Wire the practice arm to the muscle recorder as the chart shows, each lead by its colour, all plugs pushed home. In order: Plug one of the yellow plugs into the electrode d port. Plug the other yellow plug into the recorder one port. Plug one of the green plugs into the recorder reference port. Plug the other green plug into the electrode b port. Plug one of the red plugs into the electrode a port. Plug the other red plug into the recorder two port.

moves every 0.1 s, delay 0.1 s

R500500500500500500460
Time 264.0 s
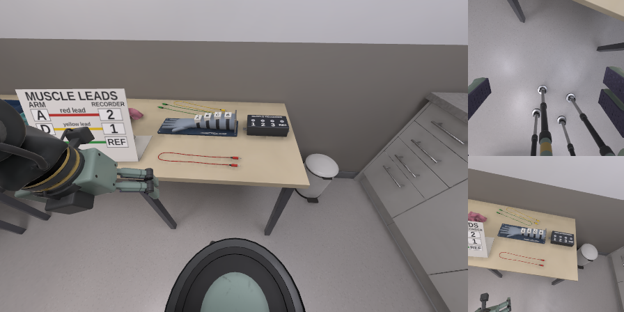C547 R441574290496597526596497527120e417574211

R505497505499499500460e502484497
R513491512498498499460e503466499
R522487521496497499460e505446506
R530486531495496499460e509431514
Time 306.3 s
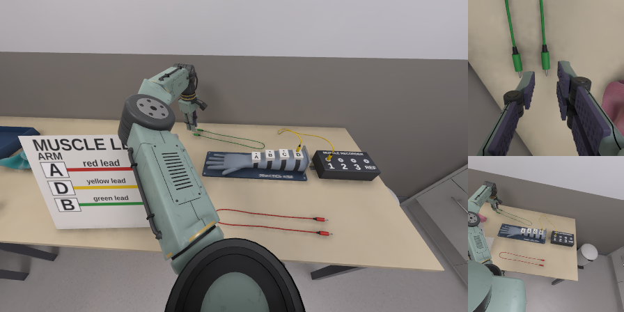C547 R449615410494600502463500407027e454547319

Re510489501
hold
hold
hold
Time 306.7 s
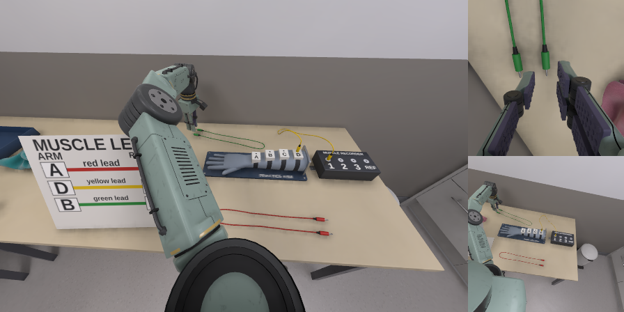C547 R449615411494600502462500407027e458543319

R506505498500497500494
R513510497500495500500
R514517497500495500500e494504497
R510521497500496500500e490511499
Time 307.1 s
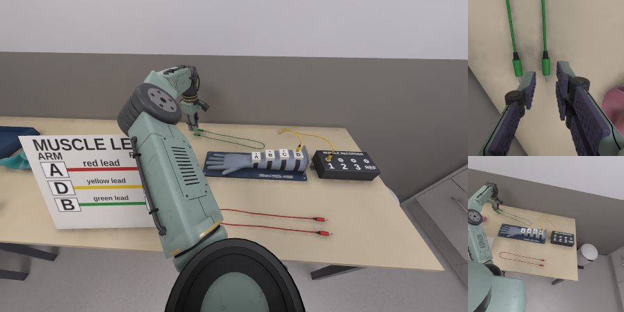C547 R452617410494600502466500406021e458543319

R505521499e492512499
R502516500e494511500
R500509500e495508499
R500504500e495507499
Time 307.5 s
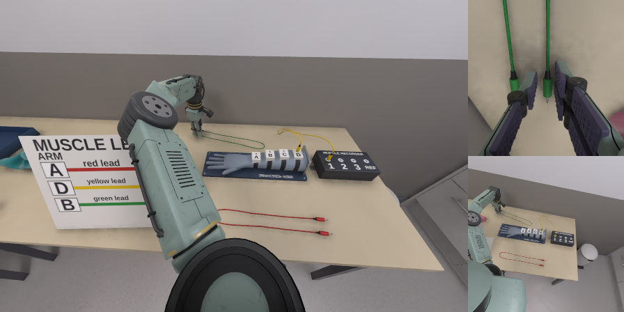C547 R455625409493600502469500405021e454548319

R500502500e497504499
Re499501499
hold
R500500500500500500479
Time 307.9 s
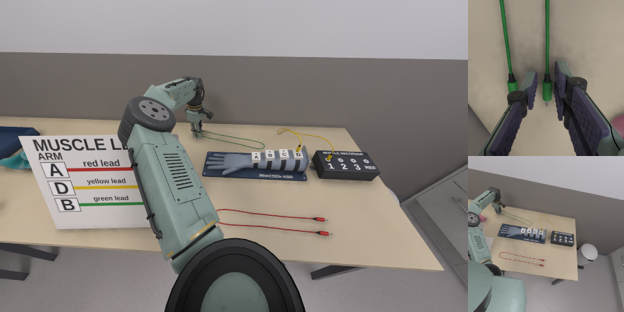C547 R455626409494600502469500405020e453549319

hold
hold
hold
hold
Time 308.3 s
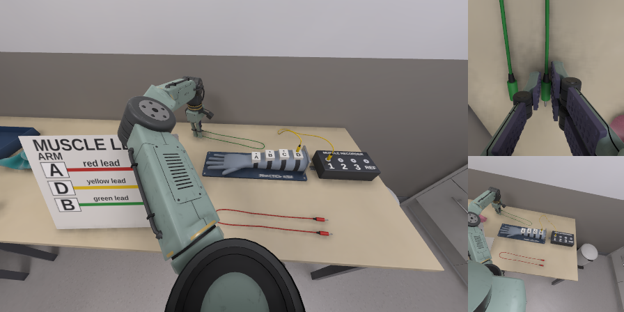C547 R455626409494600502469500405011e453549319

hold
hold
hold
hold
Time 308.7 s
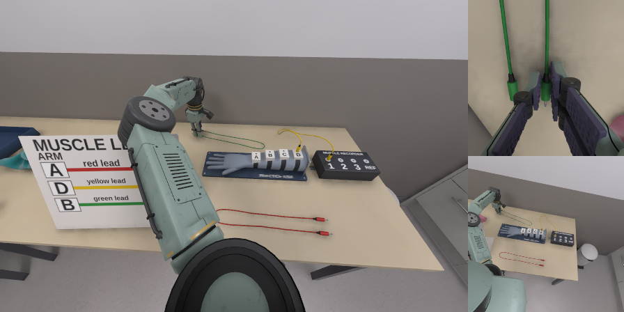C547 R455626409494600502469500405011e453549319

hold
R501488500500499498500e496501498
R503473500500499496500e496498496
R508459499500498493500e500490496
R515452499499498491500e503491498
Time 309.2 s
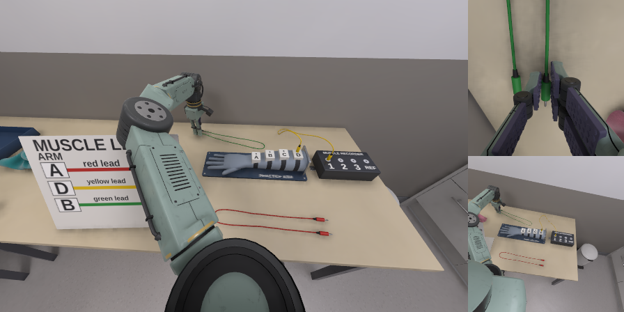C547 R455621409496600502470501405010e452549318

R523450498499498491500e503493500
R529453497499498490500e506491502
R534456497499498490500
R539458497499498490500e509494503
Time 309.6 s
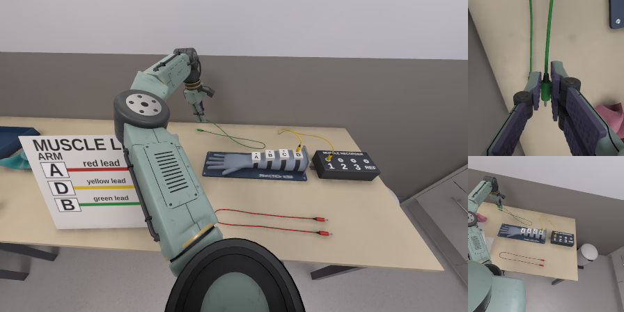C547 R464600408510600501474504404010e453544317

R542463495498498491500
R544467495498498491500
R548469494499498491500
R549471493499498491500e506497503
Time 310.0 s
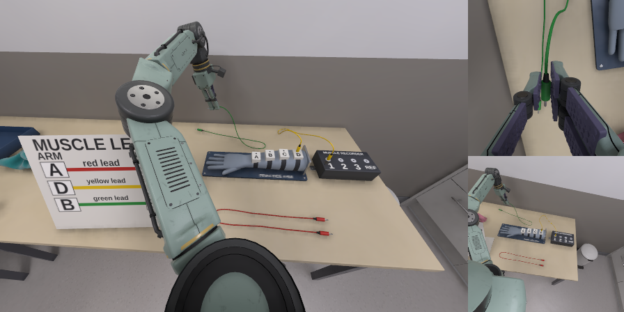C547 R482583406523597500477505403010e458541318

R549474493498499491500
R550477493498499491500e509502506
R552478492499498491500e507501505
R553479491499498492500
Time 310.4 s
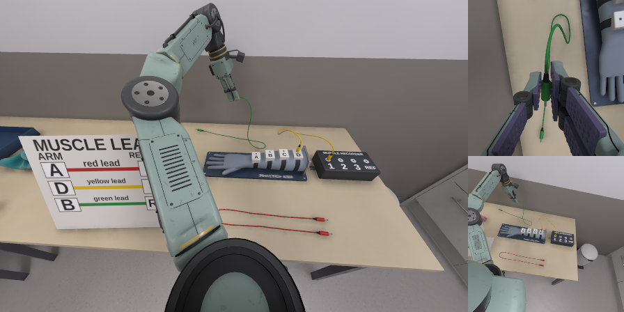C547 R503572403535594499480506402010e461540320

R553481491499499492500e510503507
R553483491499499492500
R552486490498498492500
R553486489498498492500e512507508
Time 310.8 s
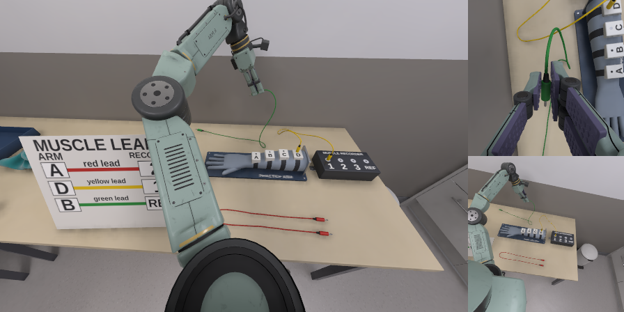C547 R526564399545589498483507402010e465541322

R555488488499499492500
R554490488499499493500
R554491487499499493500
R554493487499499493500
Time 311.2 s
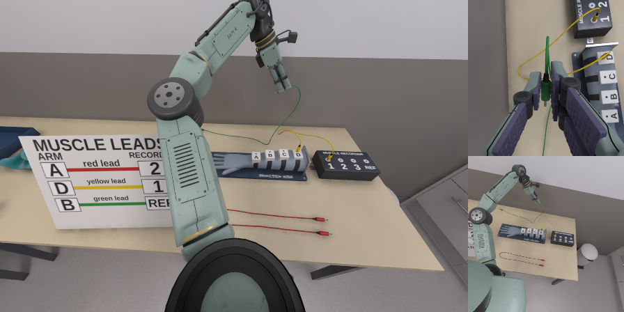C547 R549558394555584497486506401010e471543325

R554495486499499493500e516500505
R554496486498498493500e516499504
R554498484499498493500e515502505
R554501483499499493500e517504506
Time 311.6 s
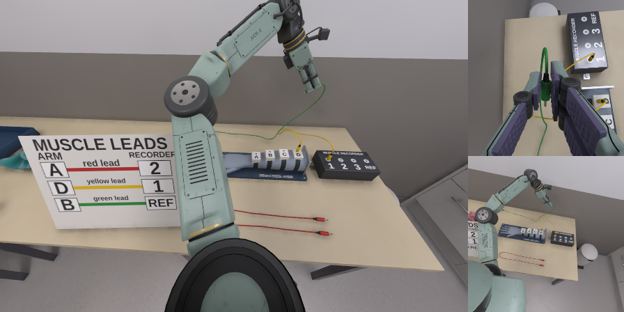C547 R572556388562578497489505401010e479543328

R553504483499499493500e517506506
R552506482499499494500e518506506
R552509481499499494500e517507505
R551512479499499494500e517508505
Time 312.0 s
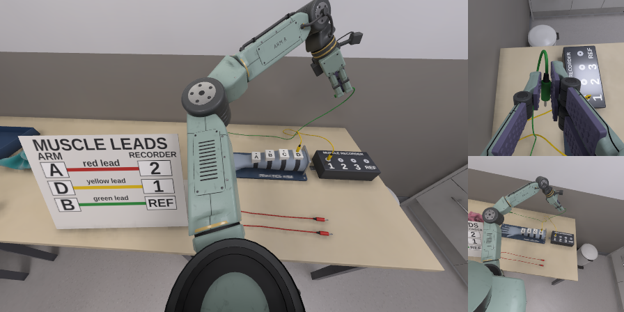C547 R595557381569572496491504401010e487545330

R549517478498499493500e514511505
R546521478498499493500
R543527477499499494500
R539531476499499495500e510508503
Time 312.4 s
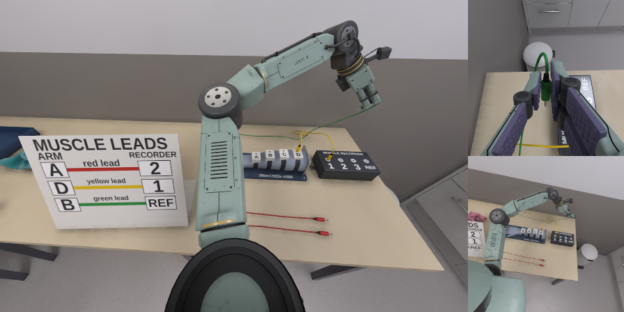C547 R617564371575565495492502400010e494549333

R533537475499499495500e506509503
R528542476499499495500e504514504
R520547477499499496500e502518505
R514549479499500497500e499518504
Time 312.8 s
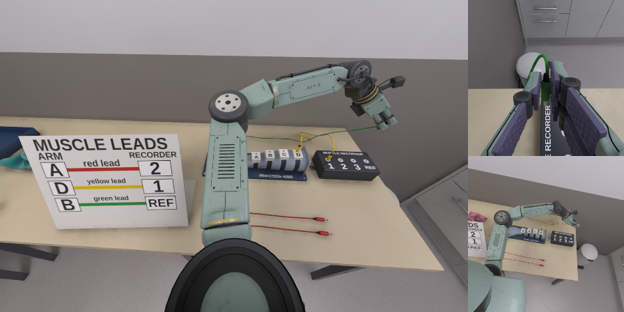C547 R632579361580560495494501400010e498554334

R507543483500500497500
R502536487
R500525491500500499500
R499516494
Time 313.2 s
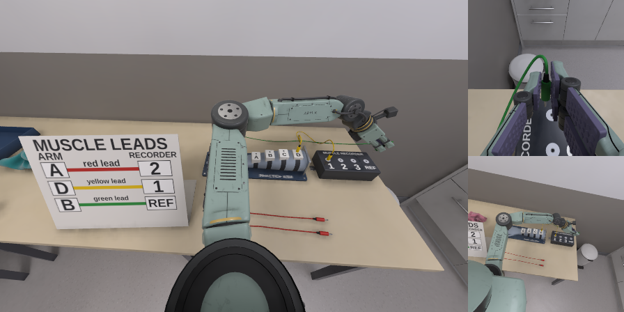C547 R636597353582556495494500400010e497560335

R499508498
hold
hold
hold
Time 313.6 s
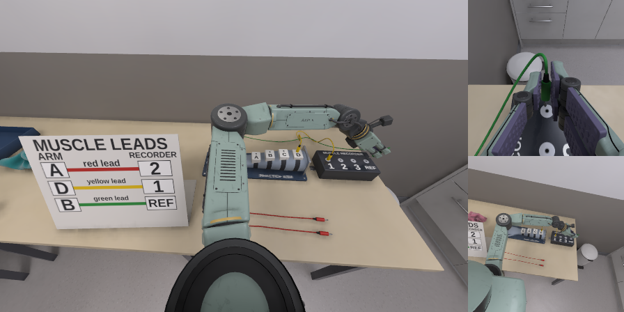C547 R636601351583556495494500400010e496562336

hold
R500501500
R499503499
R499505499
R499506499
R499506499
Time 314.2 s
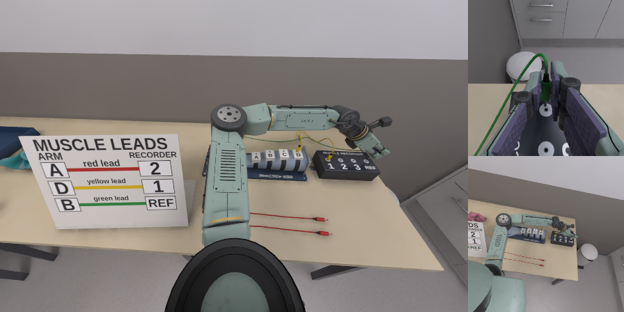C547 R635602351583556495494500400010e496563336

R499506499
R500505500
R500505500
R500505500
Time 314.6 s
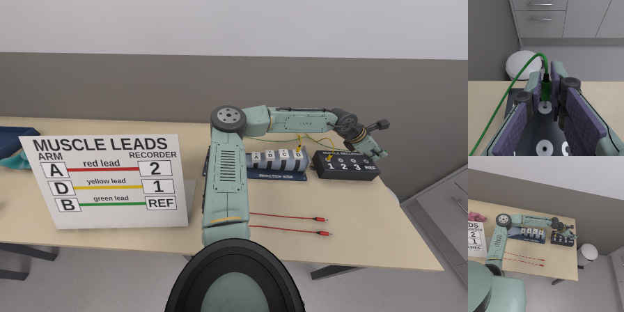C547 R635605351583556495494500400010e496564336

R500505500
R500505500
R500500500
hold
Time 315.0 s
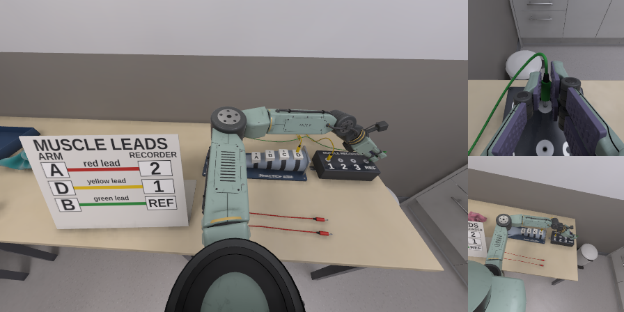C547 R635606351583556495494501400010e496565336

hold
hold
hold
hold
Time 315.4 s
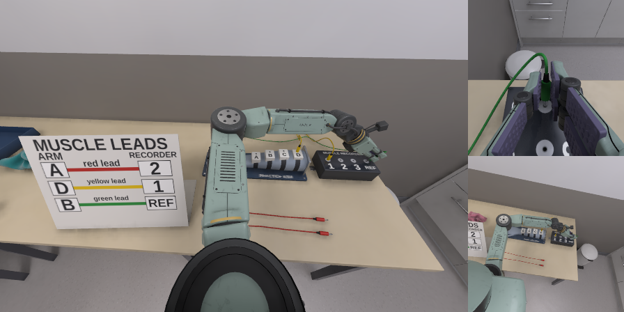C547 R635606351583556495494500400010e496565336

R500503500
R499505500
R496505500
R494505500
R492505500
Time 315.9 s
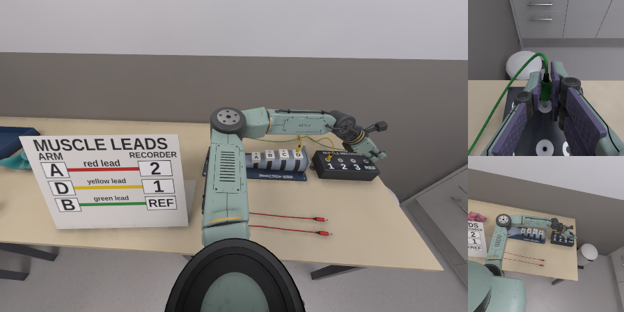C547 R635606351583555495494501400010e495565336

R491505501
R490506501
R491506501
hold
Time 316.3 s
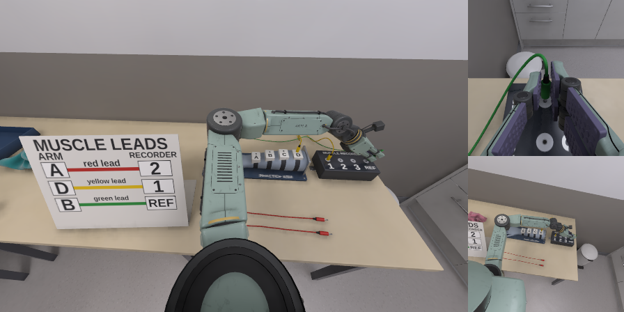C547 R633606351584554495494501400011e493566336

R497506500
hold
hold
hold
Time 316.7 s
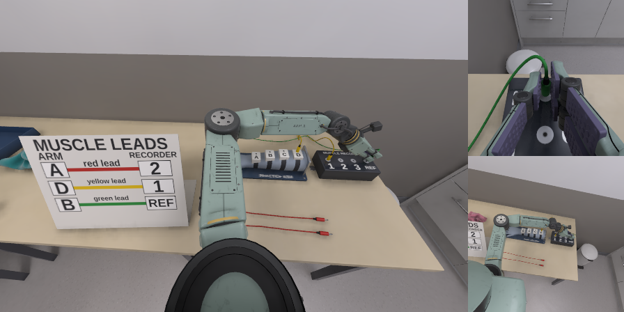C547 R631606351583555495494501400011e492566336

hold
R499507501497500501500
R499510501496500501500
R499515501497500501500
R500517500
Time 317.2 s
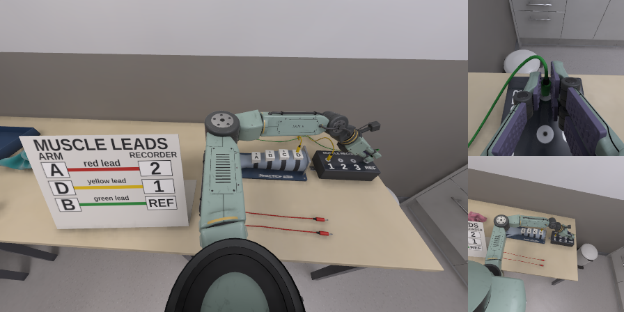C547 R631607351584554494494497400011e492568336

R500517500499500502500
R500512500
R500508500
R500504500
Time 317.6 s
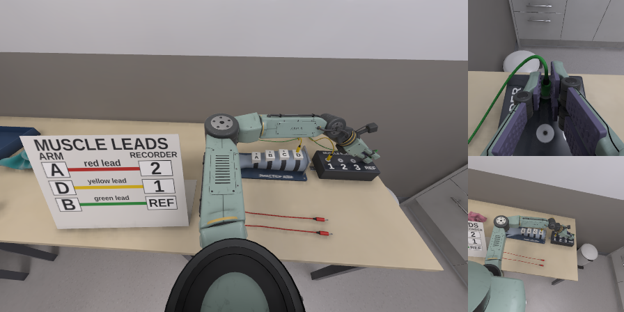C547 R631608352584553494494497400011e492570337

hold
R501503500
hold
hold
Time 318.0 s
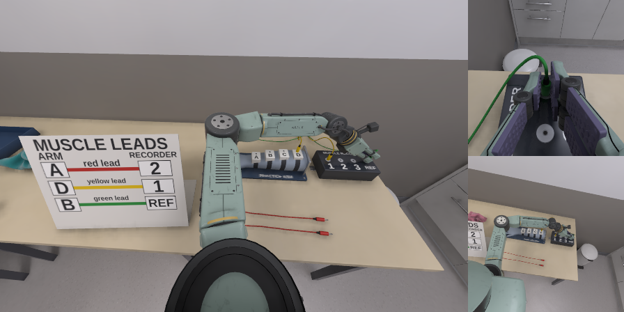C547 R631608352583555493494497400011e492569336

R500501500500500500500
hold
hold
hold
R500500500
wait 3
R500500500500500500516
hold
hold
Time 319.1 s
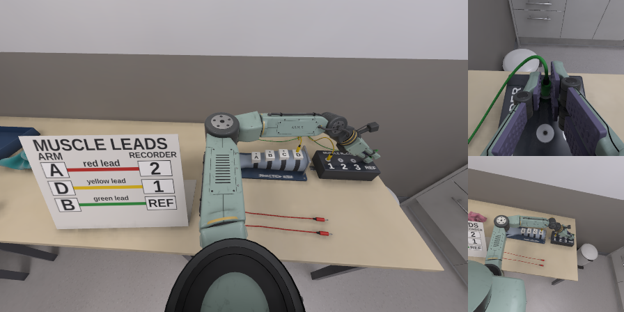C547 R631608351584555493494497400012e492569336

hold
hold
hold
R498499501
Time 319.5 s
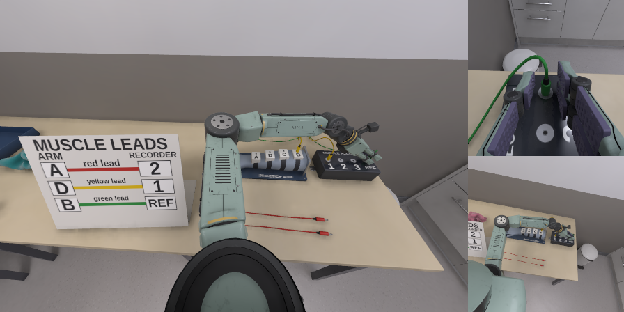C547 R631608351583555493494497400027e492569336

R490494502500500502500
R481488506501501505500
R472480513502501507500
R466476520502501508500
